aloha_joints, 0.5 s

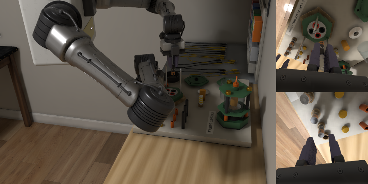R joints 58 33 -95 130 56 -91 33, 297 -85 100, 0 0 -100, 91 -41 0, 30. L joints 75 35 -90 120 75 -89 7, 410 102 189, 0 0 -100, 98 20 0, 13. Torso joints 534. Base. Camera 339 -1117 728, -6 87 -48, 100 4 -6
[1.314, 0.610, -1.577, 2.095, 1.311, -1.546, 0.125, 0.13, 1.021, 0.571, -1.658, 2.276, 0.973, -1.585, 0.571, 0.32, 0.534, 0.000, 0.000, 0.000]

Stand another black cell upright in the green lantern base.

[1.206, 0.594, -1.653, 2.013, 1.172, -1.448, 0.092, 0.00, 1.022, 0.570, -1.657, 2.277, 0.974, -1.586, 0.572, 0.32, 0.534, 0.000, 0.000, 0.000]
